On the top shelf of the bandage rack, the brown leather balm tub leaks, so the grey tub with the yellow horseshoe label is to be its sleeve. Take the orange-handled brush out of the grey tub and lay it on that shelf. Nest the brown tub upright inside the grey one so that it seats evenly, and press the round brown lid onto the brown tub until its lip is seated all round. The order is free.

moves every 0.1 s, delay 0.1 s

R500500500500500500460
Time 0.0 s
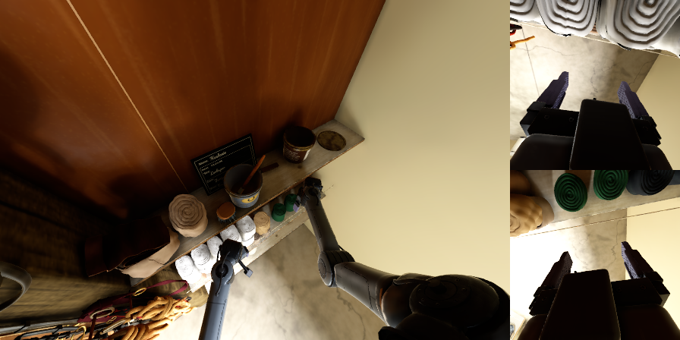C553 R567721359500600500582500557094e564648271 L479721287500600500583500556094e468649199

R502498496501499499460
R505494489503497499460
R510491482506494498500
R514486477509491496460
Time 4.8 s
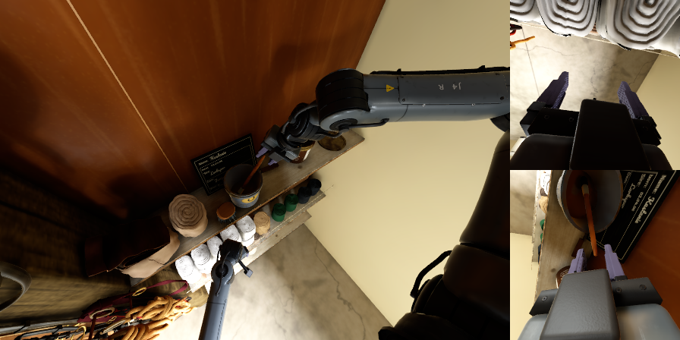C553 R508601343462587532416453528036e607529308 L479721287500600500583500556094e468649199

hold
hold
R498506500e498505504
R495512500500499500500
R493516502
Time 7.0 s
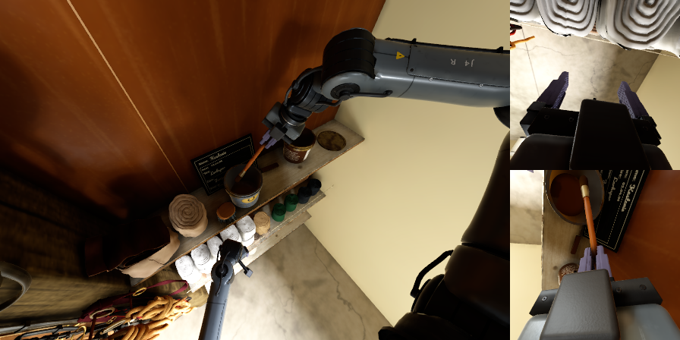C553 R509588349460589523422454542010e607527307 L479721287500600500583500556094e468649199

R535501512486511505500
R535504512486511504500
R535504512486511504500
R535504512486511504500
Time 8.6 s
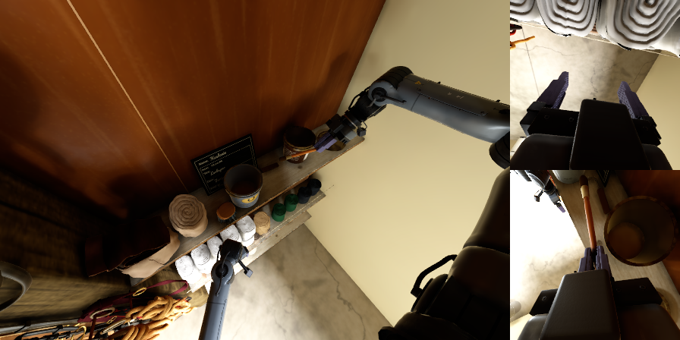C553 R561619367441579485470496595010e624548304 L479721287500600500583500556094e468649199

R508534503497503501500
R505521502498502501500
R503510501
hold
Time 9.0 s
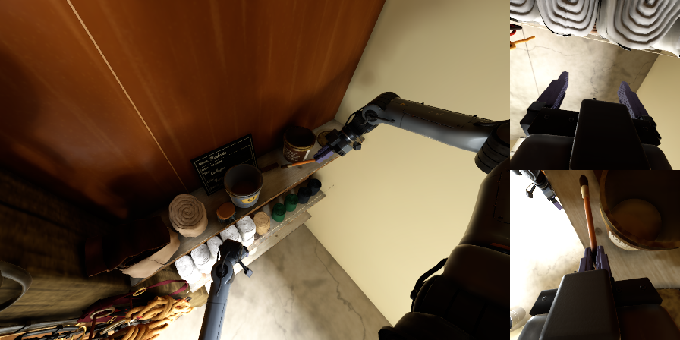C553 R565634368438577484475500597010e624554306 L479721287500600500583500556094e468649199

R500500501
hold
R500500500
R500505500
R500511500
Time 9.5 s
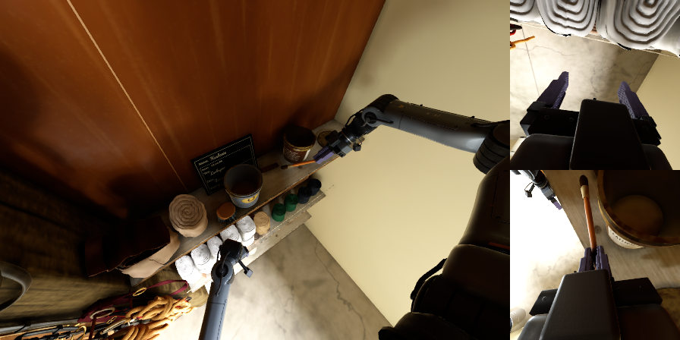C553 R565635369438577484475500597010e624554306 L479721287500600500583500556094e468649199

R500513500
R500512500500500500518
R500510500
R500508500
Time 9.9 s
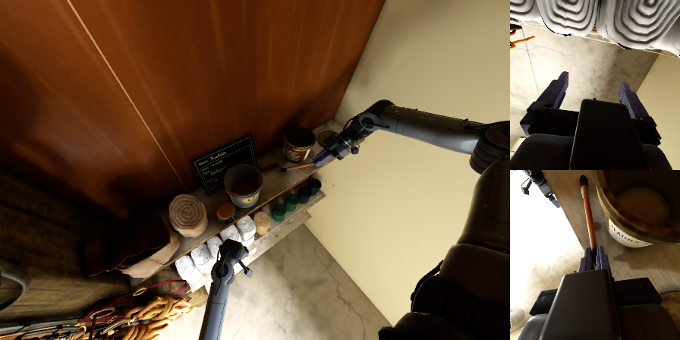C553 R565640369438577484475500597010e623555307 L479721287500600500583500556094e468649199

hold
R500501500
hold
hold
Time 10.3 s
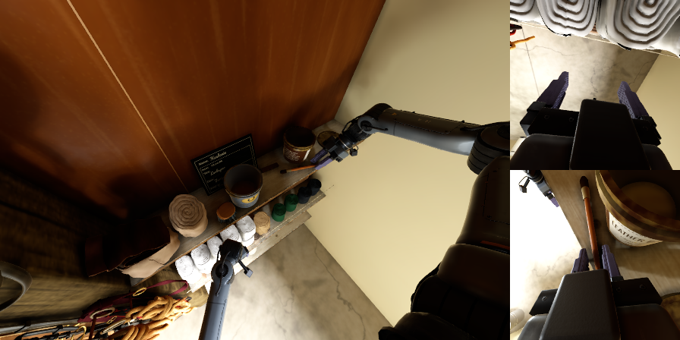C553 R565642369438577484475500597028e623556307 L479721287500600500583500556094e468649199

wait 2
R501493501500502500500
R502484501500503499508
R504473501500506499500
R505464500500509499500
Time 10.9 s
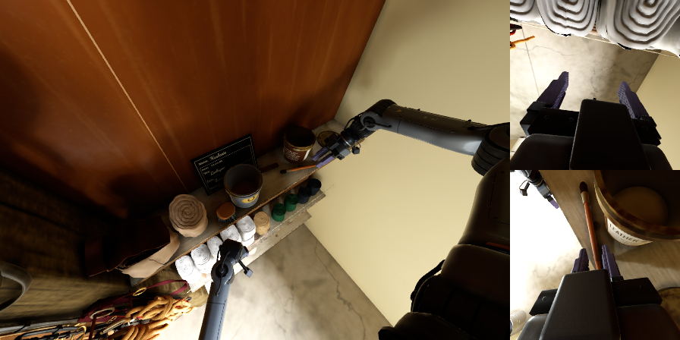C553 R566637369438578486478500598028e624555306 L479721287500600500583500556094e468649199

R505458498499513499500
R505456496499515499500
R504460498499516499500
R502466503499517499500
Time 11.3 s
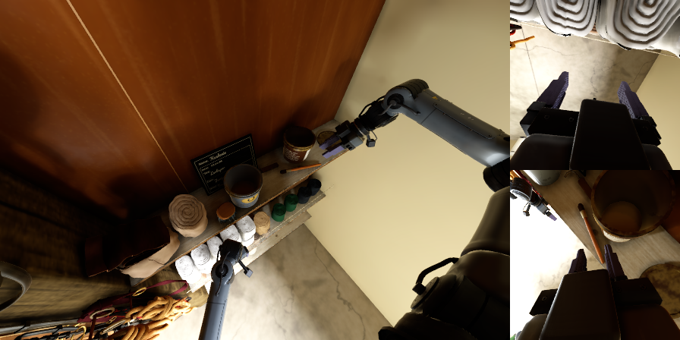C553 R568619368438578499499501600036e633562298 L479721287500600500583500556094e468649199

R498475509499517499500
R495484514500517499500
R492492520500517498500
R490497524499517499500
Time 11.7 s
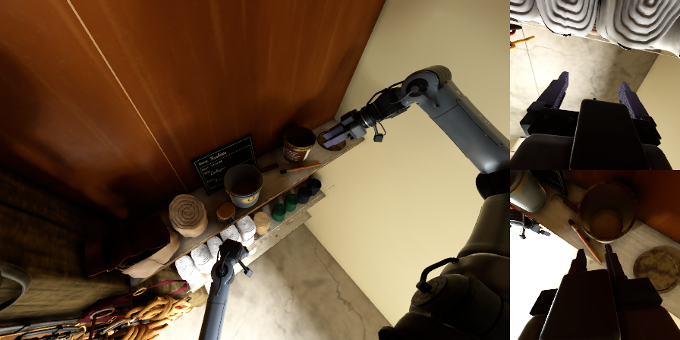C553 R567609373441579515526501597036e635570296 L479721287500600500583500556094e468649199

R490499526500517499500
R490501525500517499500e493476505
R490500526500517499500e489475508
R490500526500517499500e487478510
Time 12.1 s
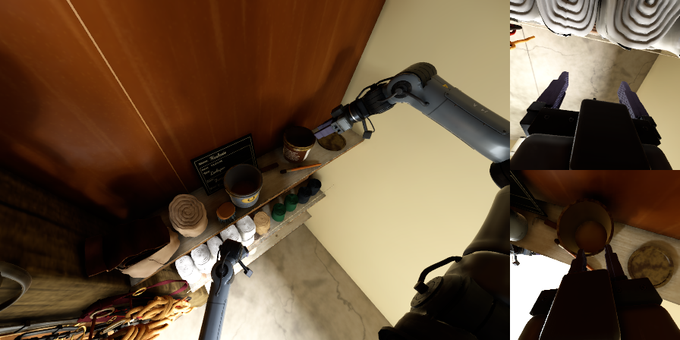C553 R562609384449581528550501587036e633559298 L479721287500600500583500556094e468649199

R491500524500516499500
R492501521500514499500
R493500516500510499500
R495500510500507499500
